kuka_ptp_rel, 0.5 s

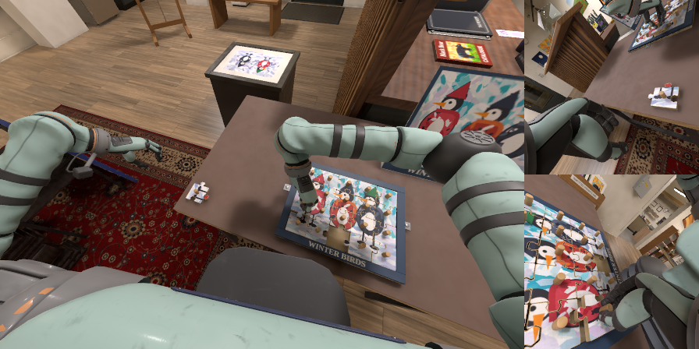R joints 81 29 -80 98 153 -129 -75, 338 -71 49, 0 0 -100, -88 -48 0, 5, tips 13 29 104, 20 46 106, 5 46 105. L joints -10 63 25 120 112 -86 -1, 368 387 112, 0 0 -100, -77 64 0, 27, tips 13 -20 104, 20 -59 105, 5 -59 106. Torso joints 220. Camera 143 -5 529, 48 12 -87, 18 -98 -4

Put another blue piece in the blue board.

R: PTP_REL {A1 0.12, A2 -0.90, A3 -0.93, A4 -2.23, A5 1.41, A6 -1.00, A7 -1.07}
R: GRIP(0.0)
L: GRIP(27.2)
